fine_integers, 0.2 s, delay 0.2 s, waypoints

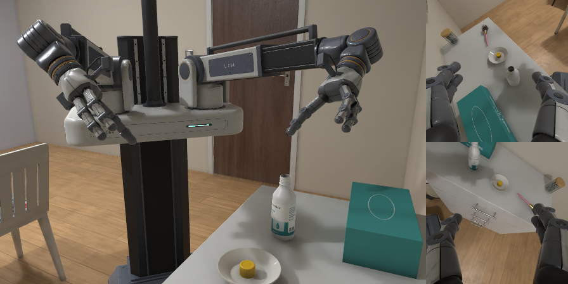R 575 -142 227, 50 53 -68, 87 -33 37, 119, tips 0 -68 147, 12 67 148, -12 67 148. L 653 234 232, 37 -70 -61, -93 -23 -30, 118, tips 0 68 146, 12 -67 147, -12 -67 147. Camera 1213 -144 377, -92 27 -27, 29 96 -1
57470,-14157,22743,-21694,-17399,-11915,11863,0,-6847,14681,1151,6726,14785,-1152,6726,14785,65269,23381,23174,19070,-17270,11986,11801,0,6832,14591,1151,-6679,14674,-1151,-6679,14674

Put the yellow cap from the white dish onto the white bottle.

59288,-11552,20743,-17462,-23962,-13426,10811,0,-6441,14587,1152,6489,14702,-1151,6489,14702,67957,18423,22174,17728,-21615,11172,10529,0,6170,14605,1152,-6043,14678,-1151,-6043,14678
